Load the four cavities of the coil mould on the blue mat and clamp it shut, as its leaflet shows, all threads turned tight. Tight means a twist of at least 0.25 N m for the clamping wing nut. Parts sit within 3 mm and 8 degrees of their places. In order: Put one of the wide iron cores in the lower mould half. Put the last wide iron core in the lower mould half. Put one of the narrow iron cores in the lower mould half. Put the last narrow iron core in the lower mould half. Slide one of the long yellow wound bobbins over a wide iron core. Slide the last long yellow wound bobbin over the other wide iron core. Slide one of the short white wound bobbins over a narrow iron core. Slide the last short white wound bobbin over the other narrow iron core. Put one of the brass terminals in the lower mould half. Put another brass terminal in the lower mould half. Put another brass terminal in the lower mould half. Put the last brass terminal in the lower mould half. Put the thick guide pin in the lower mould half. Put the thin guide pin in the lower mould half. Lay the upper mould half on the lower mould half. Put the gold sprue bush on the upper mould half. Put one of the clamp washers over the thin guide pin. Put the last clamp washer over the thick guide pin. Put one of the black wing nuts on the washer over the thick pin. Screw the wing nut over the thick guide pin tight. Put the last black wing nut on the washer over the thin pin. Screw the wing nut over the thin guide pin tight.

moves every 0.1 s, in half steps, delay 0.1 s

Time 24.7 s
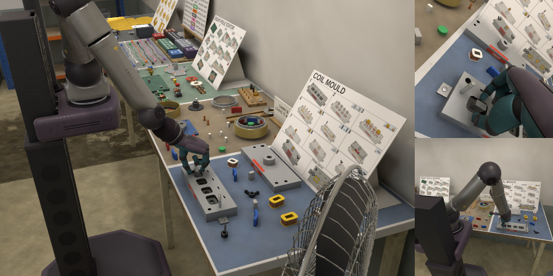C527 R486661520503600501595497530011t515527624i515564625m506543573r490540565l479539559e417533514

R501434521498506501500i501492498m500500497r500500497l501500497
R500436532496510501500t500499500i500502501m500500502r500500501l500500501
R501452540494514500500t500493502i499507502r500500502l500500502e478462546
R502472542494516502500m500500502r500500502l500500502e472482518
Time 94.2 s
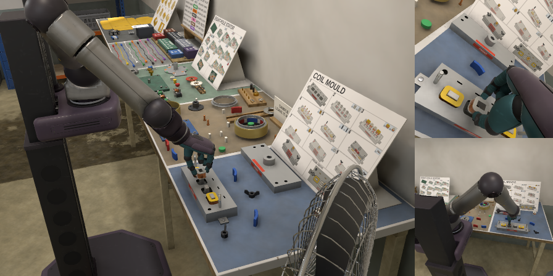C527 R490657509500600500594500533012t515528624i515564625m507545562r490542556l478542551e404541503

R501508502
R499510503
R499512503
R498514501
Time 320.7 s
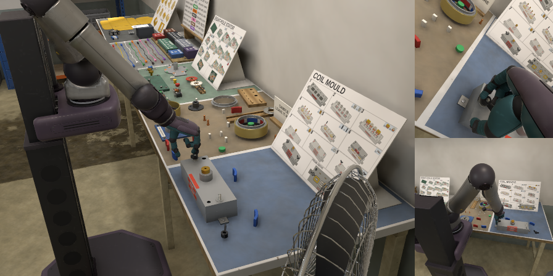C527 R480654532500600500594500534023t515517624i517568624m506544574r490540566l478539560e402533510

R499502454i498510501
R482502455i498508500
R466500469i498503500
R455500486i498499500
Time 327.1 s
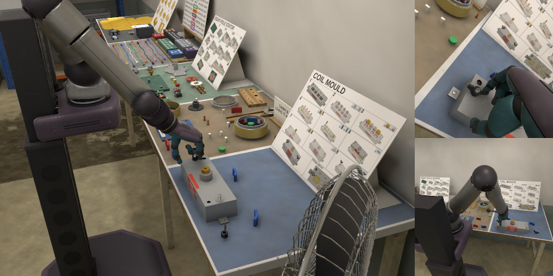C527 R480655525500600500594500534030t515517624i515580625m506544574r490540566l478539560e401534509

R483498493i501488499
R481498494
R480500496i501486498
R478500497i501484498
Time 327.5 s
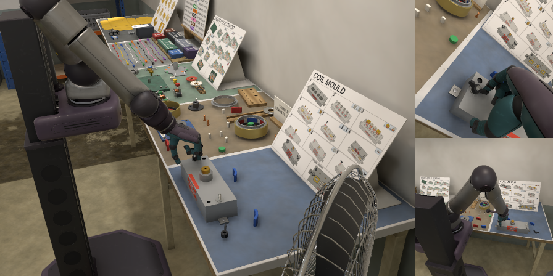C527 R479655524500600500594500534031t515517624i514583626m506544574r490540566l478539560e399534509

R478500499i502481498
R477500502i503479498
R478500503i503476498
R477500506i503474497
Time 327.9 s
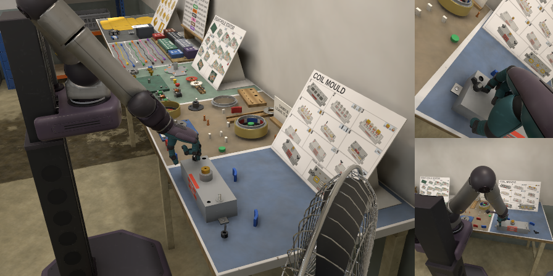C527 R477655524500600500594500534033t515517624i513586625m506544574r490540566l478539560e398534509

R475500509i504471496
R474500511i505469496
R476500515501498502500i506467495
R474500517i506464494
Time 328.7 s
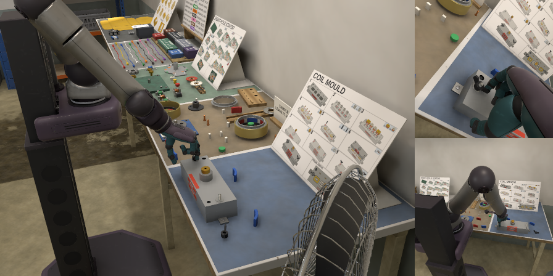C527 R477655524501600499595500531032t515517624i514584625m506544574r490540566l478539560e397534509

Ri505463491
hold
hold
hold
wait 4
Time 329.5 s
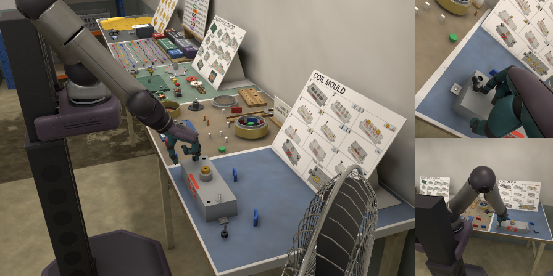C527 R478655524501600499595500532030t515517624i515582625m506544574r490540566l478539560e397534509

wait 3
R495498504t500496501i504468493
R504498505
R504494505t500497500
R499488503
R492472503
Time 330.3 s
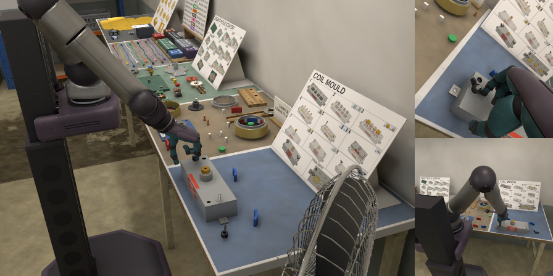C527 R479655524501600499595500532031t515514625i515575625m506544574r490540566l478539560e399534509

R491456499i503477493
R495444487500502500500i503478494
R502442470500506500500i502484495
R521456438500512500500i498514504
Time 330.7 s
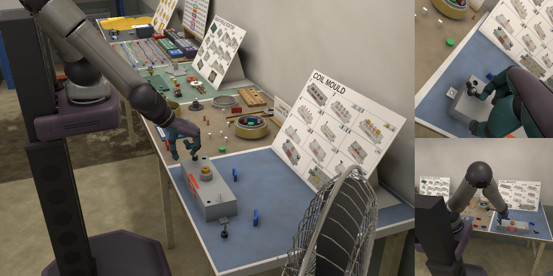C527 R479650524500600499595500532021t515514624i518557620m506544574r490540566l478539560e398530514

R534472410502520499500i497524506
R547488380502526499500i497522504
R554494363502530499500i498512501
R558498351500532500500
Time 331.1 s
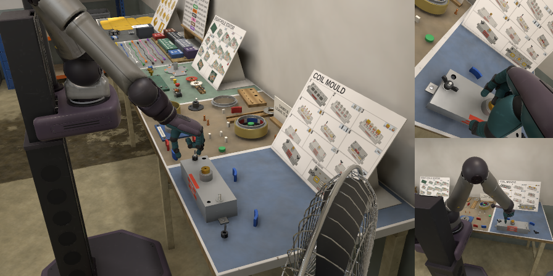C527 R484644508501600500598499521032t515514624i515577625m506544574r490540566l478539560e401529515

R558498349500532500500i500502500
R559500346498534501500
R558500349498534501500
R556504356498532501500
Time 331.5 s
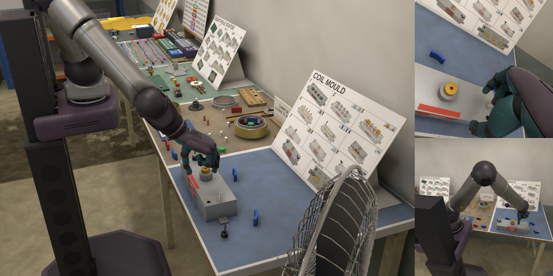C527 R494644483500600501600500503034t515513624i515580625m506544574r490540566l478539560e411534511

R551508368500530500500
R541522393500524500500
R530536422500518500500
R516556454
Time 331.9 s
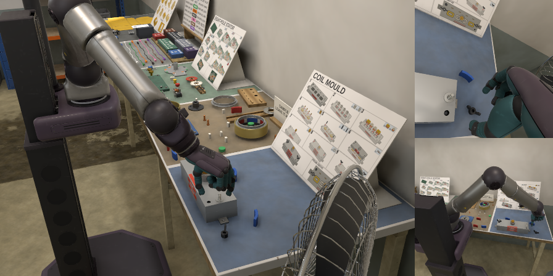C527 R502646462500600501599500487034t515513624i515580625m506544574r490540566l478539560e420542506

R507566478497506499500
R502570493497502499500
R500562500
R499548503
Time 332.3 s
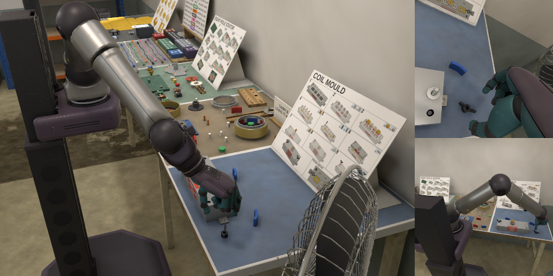C527 R503657458500600501599500483034t515513624i515580625m506544574r490540566l478539560e422550501

R499532503
R499518503
hold
hold
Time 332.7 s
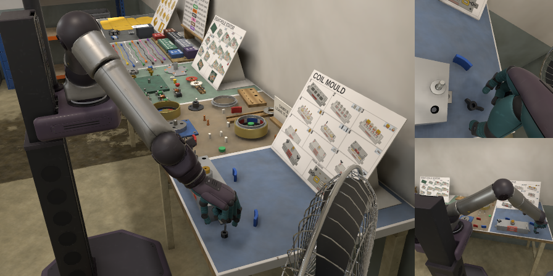C527 R503662458500600500599500483034t515513624i515580625m506544574r490540566l478539560e422553499

hold
hold
R504506501t500512500i500488500
R508514499500502500500t501509500i501492500l501500499
R508528499t500503500i500497500l501500500
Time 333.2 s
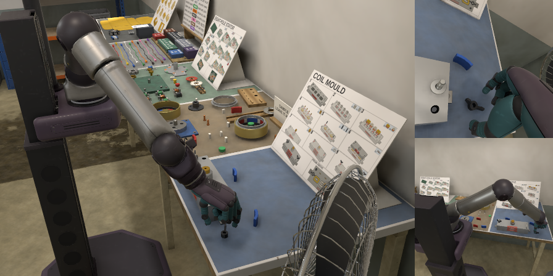C527 R504663458500600500599500483025t515519624i515574625m506544574r490540566l478539560e423554499

R506536500t500503500i500496500
R502536499
R501530502
R498518501t500506499i500494499
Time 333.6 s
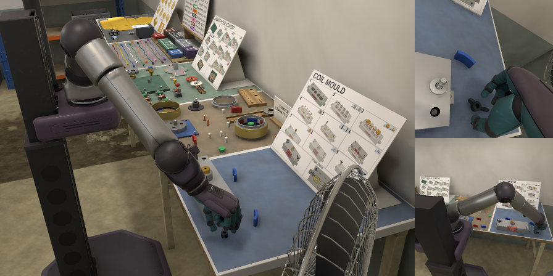C527 R505668458500600501598500483019t515522624i515570625m506544574r490540566l479539560e424557497

Rt501517496i502483496m500500497r500500498l500500498
Rt500503499i500496499m499500500r500501500l500500499
Rt499496501i499505501m500500501r500500501l500500501
Rt500493502i499509502m500500502l500500501
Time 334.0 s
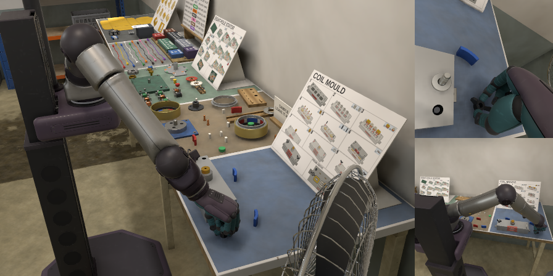C527 R505671457500600500598500483006t515531623i516561624m506544572r490540565l479539558e424559496

Rt500496501i499506501
Rt500505500i500497500
Ri500495500
Rt500506500
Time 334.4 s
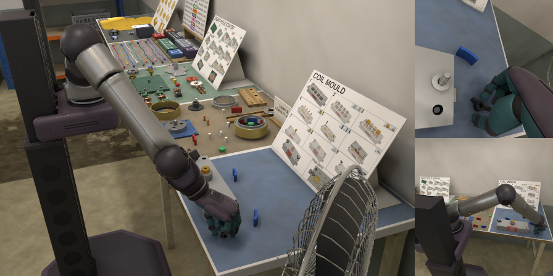C527 R505670457500600500598500483012t515528624i515566625m506544574r490540566l479539560e424559496

Rt500504500i500495500
Rt500503500i500495500
Rt500504500i501494500
Rt501503499i501495499r500500499
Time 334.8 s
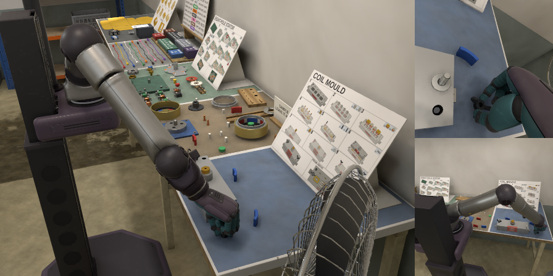C527 R505670457500600500598500483006t515532624i515562626m506544574r490540566l479539560e424559496

Rt501510497i502489496m500500497r500500497l500500498
Rt502516494i503484493l501500497
Rt501514495i502487495m500500497r500500497
R501494502t501508498i501493498m500500497r500500497l501501497
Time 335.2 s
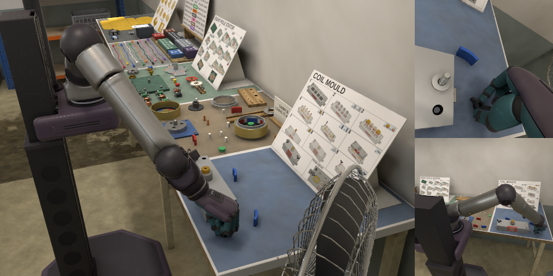C527 R505670457500600500598500483004t515533624i516560625m506544572r490540564l479539558e424559496

R501484502t500500501i499500500m500500497r500500497
R501468502i500499500m500500497r500500497l500500498
R498446501t500502500i500498500m500500497r500500497l500500498
R498426505500496500500t500504499m500500497l500500498e500448530
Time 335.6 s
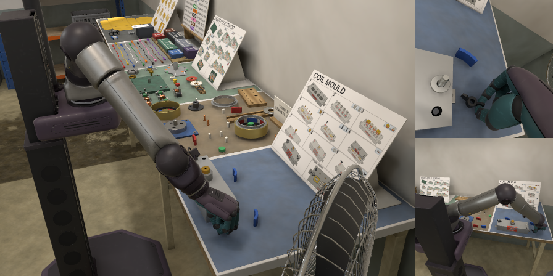C527 R505669458500600500598500483000t516538623i516555623m506544569r490540561l479540555e424557497

R498410511500492500500i500497500m500500497r500501498l500501498e494440536
R495412527500480500500t500504499i500496499m500500497
R494424549499466498500i501495499m500501498l500501499
R490446569501450497500t501505499r500501499
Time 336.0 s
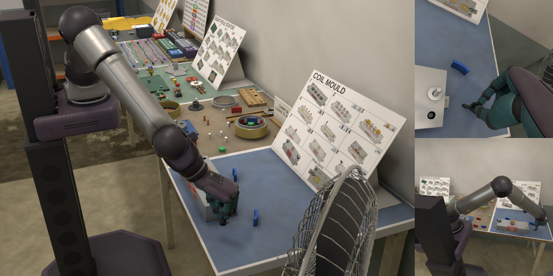C527 R504654460500600500599500489000t515538623i516554624m507544565r490541558l479541552e422547503

R487468585501438496500
R487488585502438495500t501507498i501494498m500500499r499501499
R489500572501448496500t500508497i501492497r499501499l500501499
R492506551501464497500t501510496i502490496
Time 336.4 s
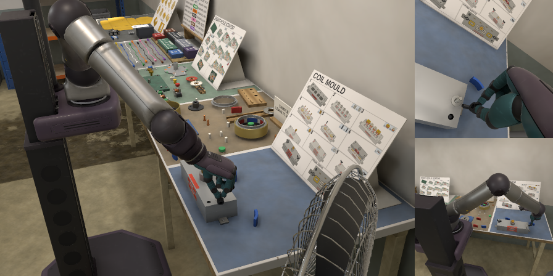C527 R503649473502600501598498521000t516539624i517554625m507545563r490542557l478541552e416546501

R495510529t501511496i502489495r500501499
R497512516t502511496i502488495
Rt503513495i502486494
hold
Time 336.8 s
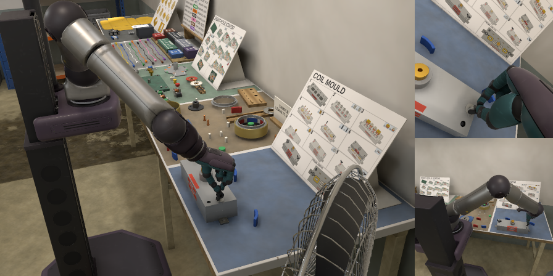C527 R503650477503600501595497532000t514540623i517554624m507545563r490543556l478542551e415547501

R499508503
hold
hold
R499502503
R499498503
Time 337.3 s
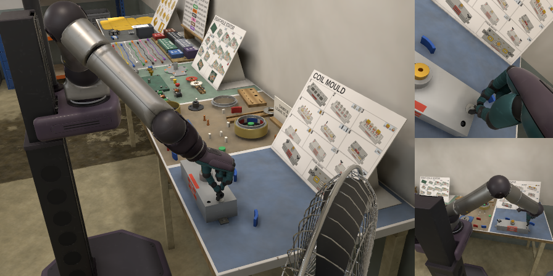C527 R503650477503600501595497532000t514540623i518554624m507545563r490543556l478542551e415547501

R499486503
R499476503t504512496
R499470496504504499500
R499472490509510495500
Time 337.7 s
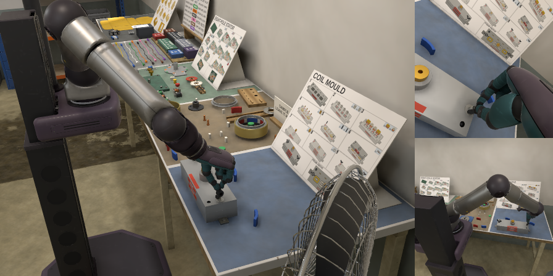C527 R503648477503600501595497532000t515540623i518553624m507545563r490543556l478542551e415546501

R500482475518522492500
R500490464525532487500
R503496453535542486500
R502500446541548484500
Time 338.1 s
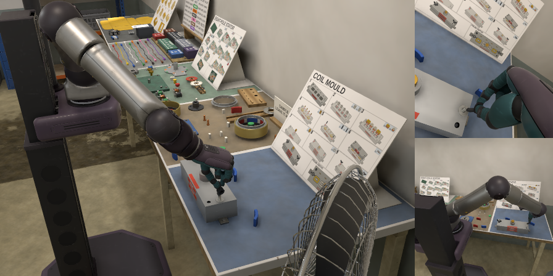C527 R503645474508599511597490520000t515540623i518553624m507545563r490543556l478542551e413547500

R503500442546550486500
R502502440549552487500t505513495i501487494
R502502440550550491500
R501504441551548495500
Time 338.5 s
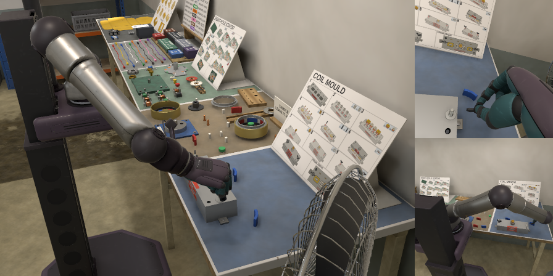C527 R504645464524591534597481484000t515539623i517553624m507545563r490543556l478542551e408556494

R502506444550544497500
R502510451549540500500
R503516461539532501500
R501524472528522503500
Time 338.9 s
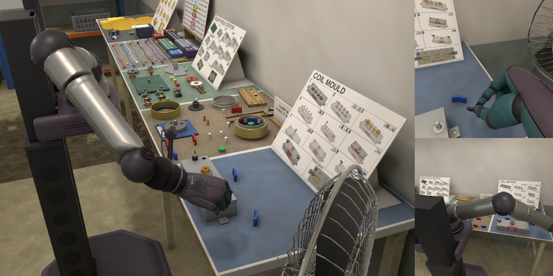C527 R505646456534579551590488457000t516539623i517553624m507545563r490543556l478542551e409563491

R501534485515512501500
R500542494
R499546498502502499500
R498546501
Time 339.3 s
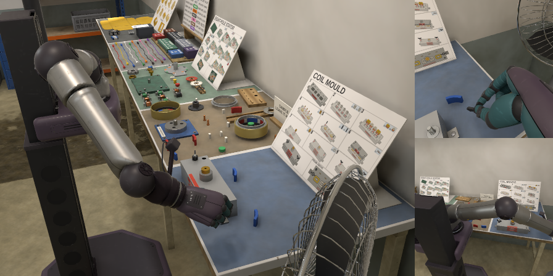C527 R505652454537576554587492452000t516539623i517553624m507545563r490543556l478542551e410567489

R499546503
R499546503
R501542502
R501538502
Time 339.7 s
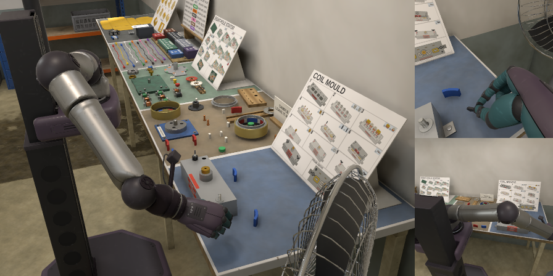C527 R505660453537575554587492452000t516539623i517553624m507545563r490543556l478542551e410574487

R499528503
R499518503
R498508501
hold
